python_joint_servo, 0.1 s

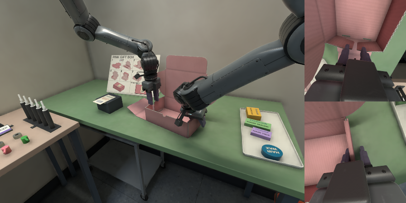R joints 14 31 -93 88 37 -65 68, 296 -157 34, 47 -19 -86, -20 -97 11, 30. L joints 38 27 -84 87 -59 -45 30, 337 104 83, 6 -1 -100, -97 25 -6, 37. Torso joints 688. Base. Camera -307 -278 445, 77 47 -44, 49 -87 -7
right.servo_j([0.247, 0.540, -1.618, 1.540, 0.654, -1.133, 1.183])
right.gripper.move(0.030)
left.servo_j([0.658, 0.476, -1.473, 1.526, -1.030, -0.791, 0.520])
left.gripper.move(0.037)
torso.move(0.688)
base.move(0.000, 0.000, 0.000)

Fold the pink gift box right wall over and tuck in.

right.servo_j([0.230, 0.523, -1.605, 1.483, 0.636, -1.103, 1.197])
right.gripper.move(0.028)
left.servo_j([0.649, 0.467, -1.483, 1.499, -1.006, -0.780, 0.500])
left.gripper.move(0.040)
torso.move(0.687)
